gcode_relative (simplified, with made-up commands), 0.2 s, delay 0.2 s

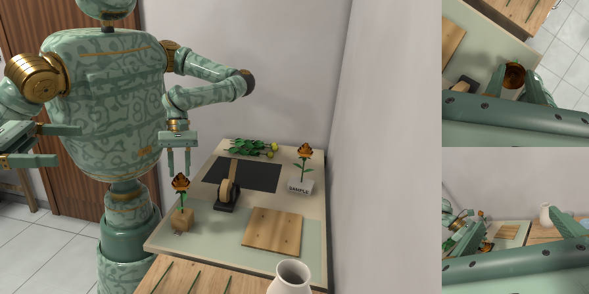R 345 -343 399, 77 64 -7, 64 -77 -5, 110. L 354 -50 201, 25 -32 -91, -78 -62 0, 34. Base. Camera 879 -581 626, -52 74 -42, 82 58 -1

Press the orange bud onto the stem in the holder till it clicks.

T2 G91 G1 X-0.1 Y10.8 Z19.8
